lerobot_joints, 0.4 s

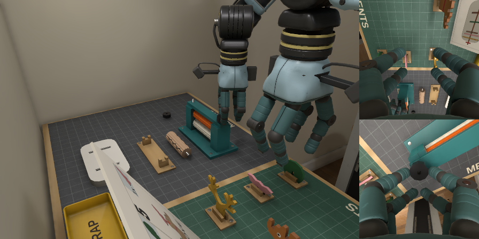R joints 33 28 -67 115 42 -100 172, 336 -61 110, 0 0 -100, -19 -98 0, 25, tips 17 -20 131, 19 21 132, -19 10 128, -19 -9 128. L joints 45 62 -63 134 -114 93 85, 336 202 190, 0 0 -100, 94 33 0, 39, tips 19 28 131, 19 -27 131, -19 -28 131, -19 28 131. Torso joints 815. Base. Camera 534 510 411, -11 -88 -46, -99 14 -3
{"right_j1.pos": 33.3, "right_j2.pos": 28.2, "right_j3.pos": -66.5, "right_j4.pos": 114.8, "right_j5.pos": 42.2, "right_j6.pos": -100.0, "right_j7.pos": 172.3, "right_grip.pos": 23, "right_thumb_x.pos": 17.3, "right_thumb_y.pos": -20.3, "right_thumb_z.pos": 131.2, "right_index_x.pos": 18.6, "right_index_y.pos": 21.2, "right_index_z.pos": 131.5, "right_middle_x.pos": -18.6, "right_middle_y.pos": 9.5, "right_middle_z.pos": 128.1, "right_ring_x.pos": -18.6, "right_ring_y.pos": -9.3, "right_ring_z.pos": 128.1, "left_j1.pos": 44.6, "left_j2.pos": 62.3, "left_j3.pos": -62.6, "left_j4.pos": 133.5, "left_j5.pos": -113.9, "left_j6.pos": 93.3, "left_j7.pos": 85.1, "left_grip.pos": 35, "left_thumb_x.pos": 18.5, "left_thumb_y.pos": 28.0, "left_thumb_z.pos": 130.8, "left_index_x.pos": 18.6, "left_index_y.pos": -27.5, "left_index_z.pos": 130.8, "left_middle_x.pos": -18.6, "left_middle_y.pos": -27.7, "left_middle_z.pos": 130.8, "left_ring_x.pos": -18.6, "left_ring_y.pos": 28.0, "left_ring_z.pos": 130.9, "t1.pos": 815.2, "forward.pos": 0.0, "left.pos": 0.0, "turn_left.pos": 0.0}

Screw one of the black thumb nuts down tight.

{"right_j1.pos": 33.3, "right_j2.pos": 26.9, "right_j3.pos": -62.3, "right_j4.pos": 118.4, "right_j5.pos": 43.6, "right_j6.pos": -106.3, "right_j7.pos": 172.9, "right_grip.pos": 34, "right_thumb_x.pos": 18.4, "right_thumb_y.pos": -27.9, "right_thumb_z.pos": 131.2, "right_index_x.pos": 18.6, "right_index_y.pos": 27.2, "right_index_z.pos": 131.5, "right_middle_x.pos": -18.6, "right_middle_y.pos": 25.0, "right_middle_z.pos": 131.1, "right_ring_x.pos": -18.6, "right_ring_y.pos": -24.9, "right_ring_z.pos": 131.1, "left_j1.pos": 44.6, "left_j2.pos": 62.3, "left_j3.pos": -62.5, "left_j4.pos": 133.5, "left_j5.pos": -113.9, "left_j6.pos": 93.3, "left_j7.pos": 85.1, "left_grip.pos": 35, "left_thumb_x.pos": 18.5, "left_thumb_y.pos": 28.2, "left_thumb_z.pos": 130.8, "left_index_x.pos": 18.6, "left_index_y.pos": -27.7, "left_index_z.pos": 130.8, "left_middle_x.pos": -18.6, "left_middle_y.pos": -27.6, "left_middle_z.pos": 130.8, "left_ring_x.pos": -18.6, "left_ring_y.pos": 28.2, "left_ring_z.pos": 130.9, "t1.pos": 814.9, "forward.pos": -0.2, "left.pos": -0.2, "turn_left.pos": 0.0}
